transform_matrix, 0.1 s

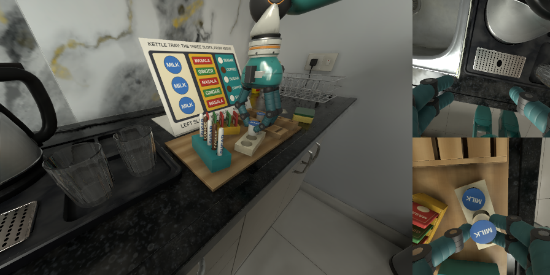R 359 -349 69, -5 0 -100, -100 -2 5, 19, tips 0 -18 144, 12 18 146, -12 17 146. L 410 208 219, 1 -1 -100, 19 -98 1, 70, tips 0 44 146, 12 -42 147, -12 -42 147. Base. Head -38 30. Camera 179 -56 213, 68 -53 -50, -62 -79 0
right matrix: 0.017 -0.999 -0.046 0.359 -1.000 -0.017 -0.001 -0.349 0.001 0.046 -0.999 0.069; gripper: 0.019; thumb: 0.000 -0.018 0.144; index: 0.012 0.018 0.146; middle: -0.012 0.017 0.146
left matrix: 0.982 0.187 0.014 0.410 0.187 -0.982 -0.006 0.208 0.012 0.008 -1.000 0.219; gripper: 0.070; thumb: 0.000 0.044 0.146; index: 0.012 -0.042 0.147; middle: -0.012 -0.042 0.147
base: 0.000 0.000 0.000
head: -0.663 0.524

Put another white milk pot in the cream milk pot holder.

right matrix: 0.017 -0.998 -0.057 0.360 -1.000 -0.016 -0.015 -0.349 0.014 0.057 -0.998 0.067; gripper: 0.004; thumb: 0.000 -0.014 0.143; index: 0.012 0.013 0.144; middle: -0.012 0.013 0.144
left matrix: 0.982 0.187 0.014 0.410 0.188 -0.982 -0.006 0.207 0.012 0.008 -1.000 0.219; thumb: 0.000 0.045 0.146; index: 0.012 -0.043 0.147; middle: -0.012 -0.043 0.147
head: -0.662 0.523
